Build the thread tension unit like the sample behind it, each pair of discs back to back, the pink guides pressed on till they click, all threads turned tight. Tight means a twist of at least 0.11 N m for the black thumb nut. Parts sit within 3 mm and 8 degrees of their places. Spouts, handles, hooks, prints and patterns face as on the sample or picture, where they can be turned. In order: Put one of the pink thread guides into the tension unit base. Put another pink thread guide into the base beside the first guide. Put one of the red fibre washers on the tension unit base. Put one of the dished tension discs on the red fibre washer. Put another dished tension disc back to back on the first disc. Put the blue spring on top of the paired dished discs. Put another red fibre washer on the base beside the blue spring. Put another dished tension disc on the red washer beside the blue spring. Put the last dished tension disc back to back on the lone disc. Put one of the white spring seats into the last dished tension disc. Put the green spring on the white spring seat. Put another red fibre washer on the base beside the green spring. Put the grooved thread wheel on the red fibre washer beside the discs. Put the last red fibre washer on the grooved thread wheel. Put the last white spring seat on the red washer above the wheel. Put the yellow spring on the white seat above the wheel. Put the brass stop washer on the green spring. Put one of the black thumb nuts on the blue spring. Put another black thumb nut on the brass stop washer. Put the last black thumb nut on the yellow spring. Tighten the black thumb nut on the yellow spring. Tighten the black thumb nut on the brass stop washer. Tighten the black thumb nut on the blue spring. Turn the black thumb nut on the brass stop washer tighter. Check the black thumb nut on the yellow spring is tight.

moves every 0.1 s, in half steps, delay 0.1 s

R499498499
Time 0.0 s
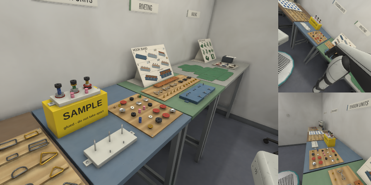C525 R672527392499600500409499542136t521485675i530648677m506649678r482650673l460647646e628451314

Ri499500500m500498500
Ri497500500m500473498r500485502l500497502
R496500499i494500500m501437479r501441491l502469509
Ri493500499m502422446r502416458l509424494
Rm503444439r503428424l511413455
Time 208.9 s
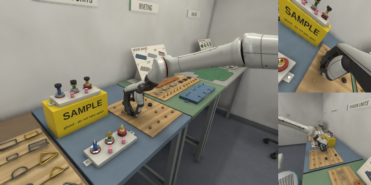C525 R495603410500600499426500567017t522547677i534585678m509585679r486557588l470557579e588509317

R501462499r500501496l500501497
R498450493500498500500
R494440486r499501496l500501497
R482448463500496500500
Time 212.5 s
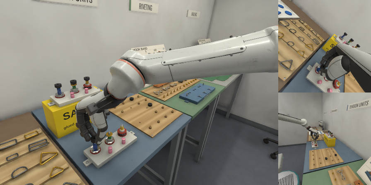C525 R463591348500600501420499560016t521546677i534584678m508584678r486561579l469559572e590505300

R501498499503532500500t500514496
R500498500501532501500
R500498500500530500500t501514496i499496499m500491496
R501498501501526499500
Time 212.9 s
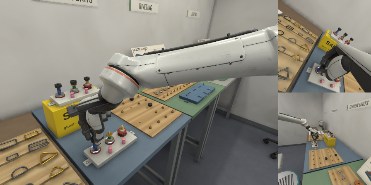C525 R463591348500600501437499577016t520547677i534584678m509584678r486561579l469559572e587506300

R500498500501522499500
R500498500500512500500
R501498501500504500500
hold
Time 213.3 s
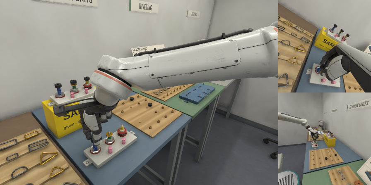C525 R463591348500600502445499584016t521546677i534584678m509584678r486561579l469559572e585507300

hold
Rt501507498i499498499m500496498
Rt500501500i500500501m500499500
Rt500499500i500501500m500501500
Rt500499500i500502500m500502500
Rt500498500i500503500m500502500
Rt500498500i500503500m500503500
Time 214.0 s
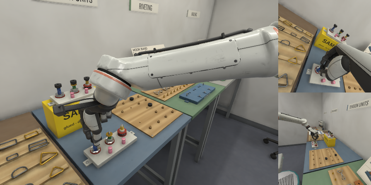C525 R463591348500600502445499584021t521544677i534586678m509586678r486561579l469559572e585507300

Rt500492500i500508500m500509500r500498505l501498505
Rt501494500
Ri500506500r500498510l501498508
Rr500499507l501499506
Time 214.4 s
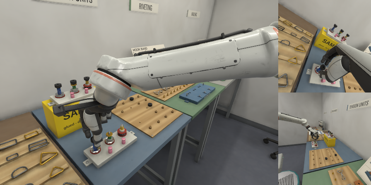C525 R463591348500600502445499583036t521537677i534594678m509595678r486558585l469557577e585507300

Rr500500505l500500504
Rr500500503l500500502
R504488501t500501500r500500503l500500502
R507472507
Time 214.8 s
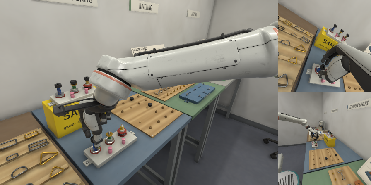C525 R463590348500600502445499583037t521537677i534595678m509595678r486558591l469556582e585507300

R518468527500498500500r500499502l501500502
R539482559500496500500l501499501
R554492584500496500500l501499501
R559498593499494501500
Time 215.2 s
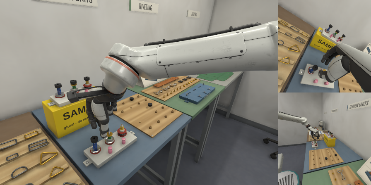C525 R470586359501600502443499582036t521538677i534595678m509595678r486557593l470556584e590506301

R560500595499492501500
R560500592500492500500
R559500593501494499500
R557500592501494499500
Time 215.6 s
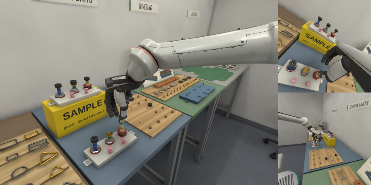C525 R483586380500600500438500578036t521538677i534595678m509595678r486557594l470555584e594505303

R559502590500492500500
R560500592501492501500
R559500590501492501500
R557500592501492499500
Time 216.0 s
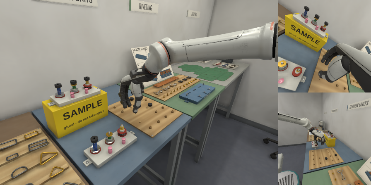C525 R495587401500600500433500574036t521538677i534595678m509595678r486557594l470555584e594506308

R557502592501492499500
R559502593500492500500
R560500592500492500500
R559502590500492500500
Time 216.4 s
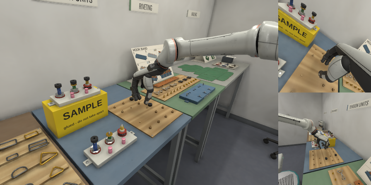C525 R508587421500600499428501570036t521538677i534595678m509595678r486557594l470555584e592508317

R554510584503494500500
R545522570503496500500
R531526547
R517528523501498499500
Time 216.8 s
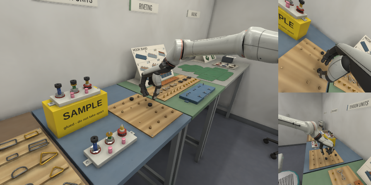C525 R517591437500600499426501567036t521538677i534595678m509595678r486557594l470555584e591511327

R507520507
R503508500
hold
R500498497
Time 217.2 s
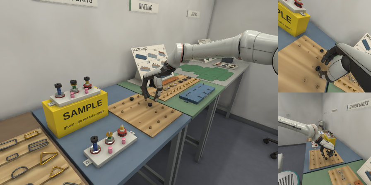C525 R518594438500600499425501566036t521538677i534595678m509595678r486557594l470555584e591512329

hold
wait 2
R500498497
hold
hold
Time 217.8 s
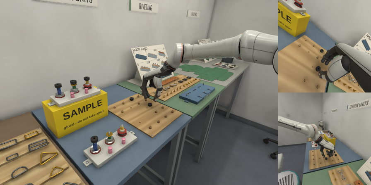C525 R518594438501600499425501566036t521538677i534595678m509595678r486557594l470555584e591512329

hold
R498512493
R495526490
R495532490
R498530496
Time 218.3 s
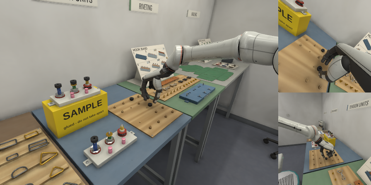C525 R517598437501600499425501566036t521538677i534595678m509595678r486557594l470555584e590512329

R501526499
R501518499
R501508499
hold
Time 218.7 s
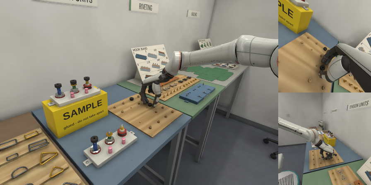C525 R517604437501600499425501566036t521538677i534595678m509595678r486557594l470555584e590512329

hold
Rt500505500i500497500m500496500
Rt500507500i500495500m500494500
Ri500495500
Rt500507499i500495500m500494499
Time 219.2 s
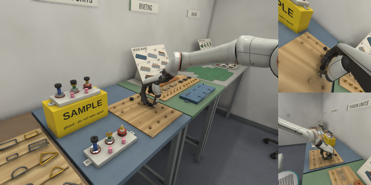C525 R517604437501600499425501566027t522542677i534591678m509590678r486557594l470555584e590512329

Rt500506499i500495500m500494500
Rt500505500i500495500m500495500
Rt500499500i500495500m500501500
Rt500503499i500499500m500498499
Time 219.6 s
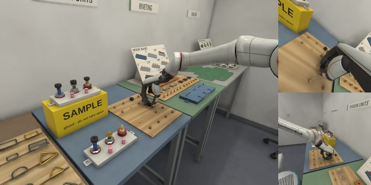C525 R517604437501600499425501566019t522546677i534586678m509586679r486557594l470555584e590512329

Rt500508497i499498499m500496498r500500498l500500498
Rt501511497i499497498m499494498r500500496l501500496
R501496499m499495498r500500496
R501490499i499496499r500500496l501501496
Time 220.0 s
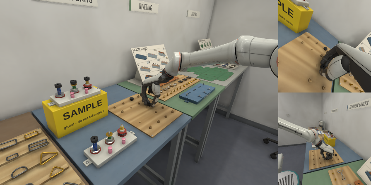C525 R517604437501600499425501566017t521547676i534586678m509586678r486557591l470555582e590512329

R501480499r500500496l501501496
R501464499r500500496
R500450494r499501496l500501497
R492442482r499501496l500501497
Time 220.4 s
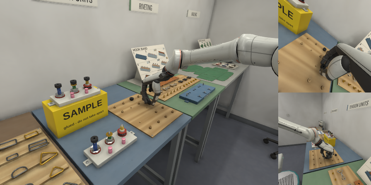C525 R517600437501600500425501566017t522547676i533586678m508586678r487557586l471556578e590512329

R483442466499498501500
R467460438500494500500r500501496l500501497
R455480416500492500500t501510497i499495498m500495498
R447492404500490500500r500502498l500501498
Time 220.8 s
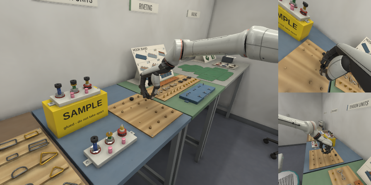C525 R511589427500600500423500564017t522547676i533586678m508586678r486558582l469558574e592509320

R447494404500490500500m500494498r499502499l500501499
R447496404497490500500t501511497i499494499
R448496405497490500500t501512497m500493498r499502499
R448496408499490501500
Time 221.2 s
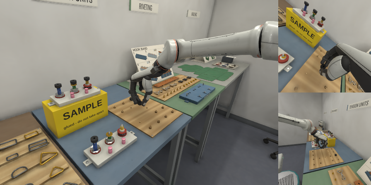C525 R500588406500600500419500559017t522548676i533586678m509585678r485560580l469559572e594506310

R447496406499488501500i499494498
R448494405499488499500
R447494404497490500500
R448496405499490501500
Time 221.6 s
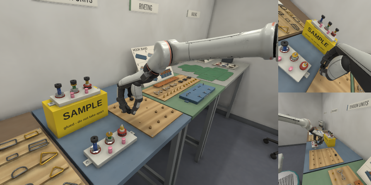C525 R488587385501600500414501552017t521547676i533585678m509585678r485561580l469559572e595505304

R448496408499490501500
R453494417499492501500
R462496431499494501500
R473498449
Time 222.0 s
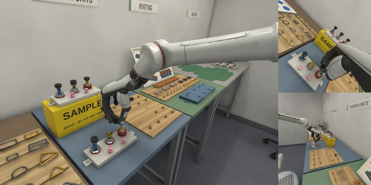C525 R477586366501600501411500546017t521547676i533585678m509585678r485561580l469559572e596505301

R484498467497498500500
R492498485
R498498496t500510497i499496498m500495497
Rt500508498i500496499m500495498
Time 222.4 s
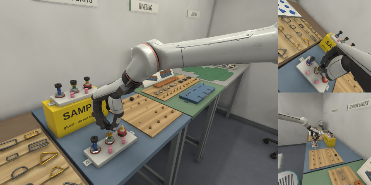C525 R474586360501600500411501545017t521547676i533585678m509585678r485561580l469559572e595505301

hold
hold
hold
R503498503
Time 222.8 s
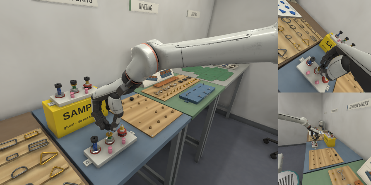C525 R474586360501600499411501545017t521547677i534585678m509585678r485561580l469559572e595505301

hold
hold
hold
R504504498503500503500
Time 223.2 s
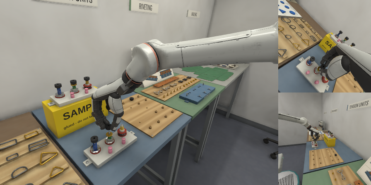C525 R474586360501600499411501545017t521547677i534585678m509585678r485561580l469559572e595505301

R506510497506500505500
R506512497
R503510500
R501510501
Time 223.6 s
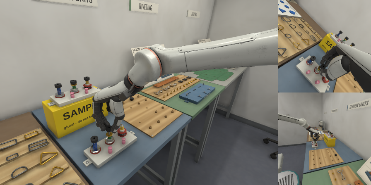C525 R474589360498600502411498545017t521547677i534585678m509585678r485561580l469559572e597504300

R501508501
R501508501
R503506500
R503502500500510500500
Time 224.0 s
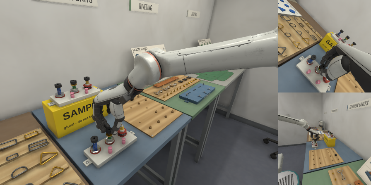C525 R474591360499600502411498545017t521547677i534585678m509585678r485561580l469559572e596505301

R500498500501520501500t501510498
R501500499500524500500t501510497
R501498499500528500500t502512497m500495498
R500498500500532500500t502513496i498495498m500494497
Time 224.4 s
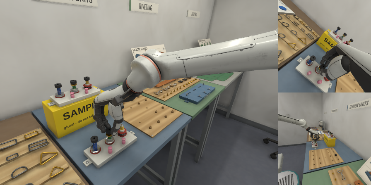C525 R474591360499600502420498560017t521547677i534585678m509585678r485561580l469559572e596504300

R500498500501532499500
R500498500501530499500
R500498500501528501500
R501498501501526501500
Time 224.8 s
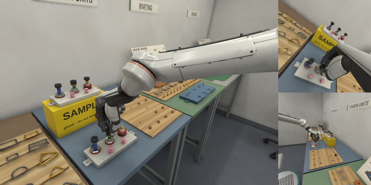C525 R474591360499600502436498577017t521547676i533585678m509585678r485561580l469559572e594505300

R500498500501522499500
R500498500501514499500
hold
hold
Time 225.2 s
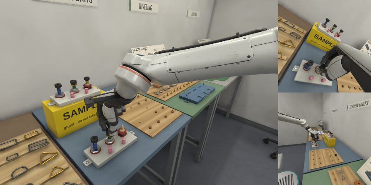C525 R474591360500600503445497584017t521547676i533585678m509585678r485561580l469559572e593505300

Rt501509498i499496499m500495498
Rt500503499i500499499m500498499
Rt500499500i500501500m500501500
R501498501t500499500i500501500m500502500
Rt500499500i500502500m500502500
Rt500498500i500503500m500503500
Rt500495500i500506500m500506500r500499502l500499502
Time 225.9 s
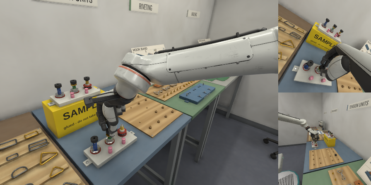C525 R474591360500600503445497584021t521545677i533587678m509587678r485561580l469559572e592505300

Rt500492500i500507500m500508500r501496504
Rt500494500m500506500r500497509l501497507
Rt500497500r500500506l501499504
R503496500r500500505l501498508
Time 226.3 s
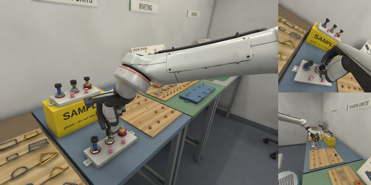C525 R474591360500600503445497584036t521537677i533594678m509595678r486557586l469557577e592505300

R503480506r500500503l501499506
R508466518500498500500r500500503
R520472550497496500500r500500503
R530490583497496500500r500500503
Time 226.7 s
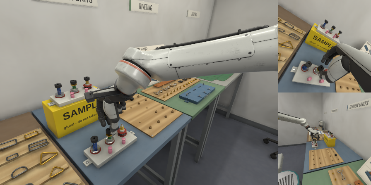C525 R475586363500600503444497583037t521537677i533595678m509595678r486558591l470556584e594505300

R534498603500494500500
R537500606500492500500r500500502l500500501
R537500606500492500500
R535500607500492500500
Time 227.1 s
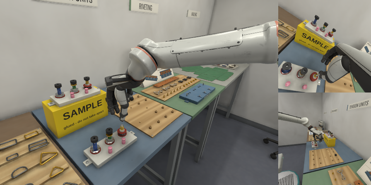C525 R482586385500600501440499580037t521537677i533595678m509595678r486557593l469556585e591506306

R533500607500490500500l501500500
R530502607501490501500
R526502609501492501500
R520500609500492500500
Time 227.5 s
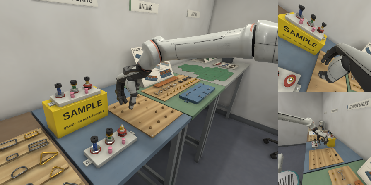C525 R488587409500600500434500575037t521537677i533595678m509595678r486557594l470556585e586509316

R514500610500490500500
R509502610501492501500
R506502610501492501500
R504506606501492501500
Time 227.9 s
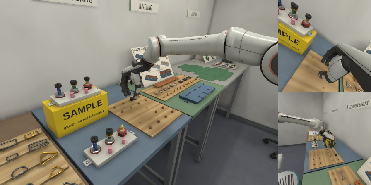C525 R490587433501600499429501570037t521537677i533595678m509595678r486557594l470556585e579518334

R505516593501494501500
R504526573501496501500
R502528545
R500526518
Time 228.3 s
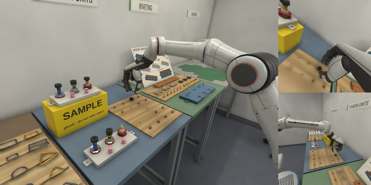C525 R491592452501600499425501567037t521537677i533595678m509595678r486557594l470556585e574529348

R499512501501500501500
R500502497
hold
hold
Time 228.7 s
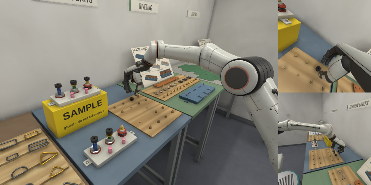C525 R491595454500600499425501567037t521537677i533595678m509595678r486557594l470556585e574529348

hold
hold
hold
R500496497
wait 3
R498512493
R495526490
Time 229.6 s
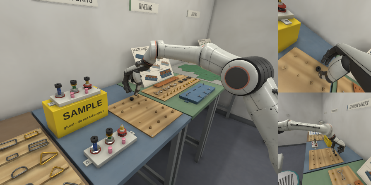C525 R491595453500600499425501567037t521537677i533595678m509595678r486557594l470556585e574529348

R495532490
R498528496
R501524496
R500518497
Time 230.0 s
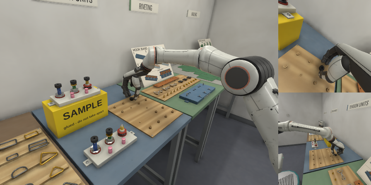C525 R490602452500600499425501567037t521537677i533595678m509595678r486557594l470556585e574529348

hold
R501500499
hold
hold
Rt500504500i500499500m500497500
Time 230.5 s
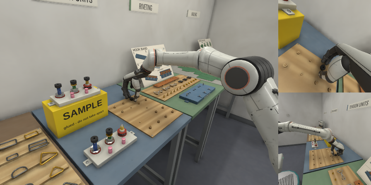C525 R490604452500600499425501567036t521537677i533595678m509595678r486557594l470556585e574529348

Rt500506500i500496500m500495500
Rm500495500
Rt500505500i500496500m500495500
Rt500505500i500496500m500495500
Rt500505500i500496500m500495500
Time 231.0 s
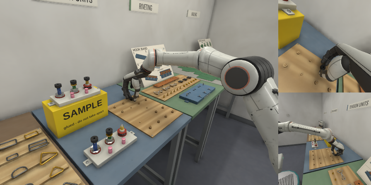C525 R490604452500600499425501567024t521544677i533590678m509589678r486557594l470556585e574529348

Rt500505500i500496500m500495500
Rt500500499i500496501m499500500
Rt500499499i500496500m500500499
Rt500503499i500500499m500498499
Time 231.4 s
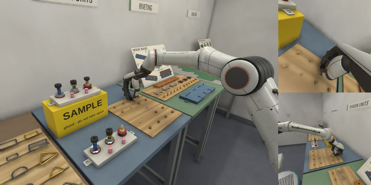C525 R490604452500600499425501567020t521546677i534586679m509587679r486557594l470556585e574529348

Rt501509499i500499499m500495499r500500498l500500499
Rt501513497i499498499m500494498r500500496l501500496
R500496497t501511497r500500496
R500490497i499496499r500500496l501501496
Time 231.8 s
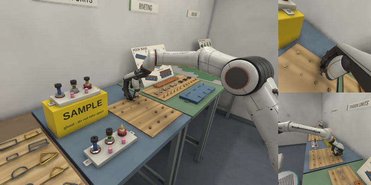C525 R490604452500600499425501567017t522548677i534586678m509586678r486557591l470556582e574529348

R501480499t500509498m499494498r500500496l501501496
R501468499r500500496
R503456497t500510498m499493498r500501496l500501497
R501444487500498500500i499495498r500501496l500501497
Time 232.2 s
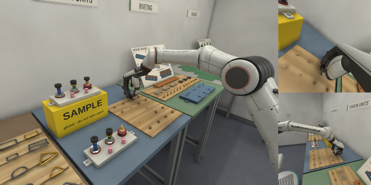C525 R490599452500600499425501567017t522548677i533586678m509586678r486557586l471557578e574529347

R499438472r500501496l500501497
R497456441500496500500t500511497r499501496l500501497
R495478412501492499500m500494497l500501497
R495490401501490499500r499502498
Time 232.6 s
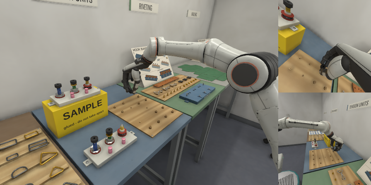C525 R489589443500600499424500565017t522547677i533586677m508585679r486558581l470558574e577521338

R493492400500490500500t500513496m500493497r500502498l500501499
R493494397497490500500l500501499
R493496397499490499500r500502499
R493496394499488499500
